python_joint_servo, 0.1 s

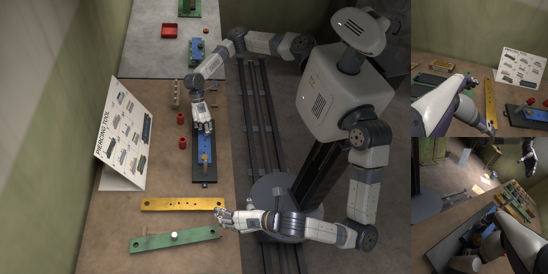R joints 53 57 -68 96 103 -65 -67, 477 -220 73, 0 -1 -100, -8 100 -1, 56, tips 29 9 125, 24 79 126, 7 80 125, -10 40 66, -22 39 60. L joints 9 39 9 116 72 -70 38, 520 254 227, 7 -77 -64, -100 -9 0, 96, tips 15 12 123, 21 -106 124, 4 -106 125, -13 -107 122, -28 -104 102. Torso joints 732. Base. Camera 788 677 1219, -21 -58 -79, -96 28 4
right.servo_j([0.923, 0.988, -1.183, 1.680, 1.800, -1.141, -1.177])
right.gripper.move(0.056)
right.move_thumb(0.029, 0.009, 0.125)
right.move_index(0.024, 0.079, 0.126)
right.move_middle(0.007, 0.080, 0.125)
right.move_ring(-0.010, 0.040, 0.066)
right.move_little(-0.022, 0.039, 0.060)
left.servo_j([0.152, 0.683, 0.153, 2.016, 1.254, -1.220, 0.659])
left.gripper.move(0.096)
left.move_thumb(0.015, 0.012, 0.123)
left.move_index(0.021, -0.106, 0.124)
left.move_middle(0.004, -0.106, 0.125)
left.move_ring(-0.013, -0.107, 0.122)
left.move_little(-0.028, -0.104, 0.102)
torso.move(0.732)
base.move(0.000, 0.000, 0.000)

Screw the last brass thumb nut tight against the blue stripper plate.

right.servo_j([0.917, 0.994, -1.179, 1.680, 1.806, -1.134, -1.182])
right.gripper.move(0.053)
right.move_thumb(0.019, 0.012, 0.125)
right.move_index(0.024, 0.075, 0.126)
right.move_middle(0.007, 0.076, 0.125)
right.move_little(-0.021, 0.039, 0.059)
left.servo_j([0.153, 0.683, 0.153, 2.015, 1.255, -1.220, 0.658])
